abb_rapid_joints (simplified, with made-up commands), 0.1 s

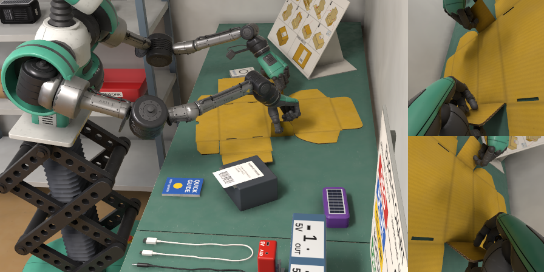R joints 75 3 -57 49 57 -57 -37, 681 41 31, 24 -15 -96, 39 92 -5, 8, tips 17 26 107, 19 54 108, 6 44 74, -10 40 67, -22 39 60. L joints 49 32 -18 75 53 -73 -50, 647 296 29, 17 19 -97, -62 79 5, 6, tips 17 -29 107, 19 -55 108, 6 -43 74, -10 -40 66, -21 -39 60. Torso joints 202. Base. Camera 708 -1508 982, -15 84 -53, 99 13 -8
T_ROB_R: MoveAbsJ [74.6,2.9,-57.4,48.9,56.8,-57.2,-37.4], v10, fine, tool0;
T_ROB_R: g_MoveTo 7.8;
T_ROB_R: Set_thumb [17.1,25.9,106.7];
T_ROB_R: Set_index [18.7,54.0,108.4];
T_ROB_R: Set_middle [6.2,43.5,74.3];
T_ROB_R: Set_ring [-9.9,40.3,66.5];
T_ROB_R: Set_little [-21.5,39.0,60.0];
T_ROB_L: MoveAbsJ [48.9,32.3,-18.0,75.1,53.3,-73.0,-50.3], v10, fine, tool0;
T_ROB_L: g_MoveTo 5.6;
T_ROB_L: Set_thumb [17.1,-28.7,106.6];
T_ROB_L: Set_index [18.6,-55.2,108.0];
T_ROB_L: Set_middle [6.2,-43.4,74.1];
T_ROB_L: Set_ring [-9.9,-40.5,66.1];
T_ROB_L: Set_little [-20.9,-39.3,59.6];
Set_torso [201.7];
Set_base [0.0,0.0,0.0];

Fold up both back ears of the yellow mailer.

T_ROB_R: MoveAbsJ [74.6,3.0,-57.4,49.0,56.7,-57.1,-37.3], v10, fine, tool0;
T_ROB_R: g_MoveTo 2.5;
T_ROB_R: Set_thumb [17.6,31.5,105.2];
T_ROB_R: Set_index [19.2,50.2,105.9];
T_ROB_R: Set_middle [6.2,43.5,72.3];
T_ROB_R: Set_ring [-9.9,40.3,64.5];
T_ROB_R: Set_little [-21.0,39.0,58.0];
T_ROB_L: g_MoveTo 3.6;
T_ROB_L: Set_thumb [17.6,-30.3,105.6];
T_ROB_L: Set_index [18.5,-51.5,107.9];
T_ROB_L: Set_middle [6.2,-43.5,73.6];
T_ROB_L: Set_ring [-10.1,-40.4,65.4];
T_ROB_L: Set_little [-21.0,-39.5,58.9];
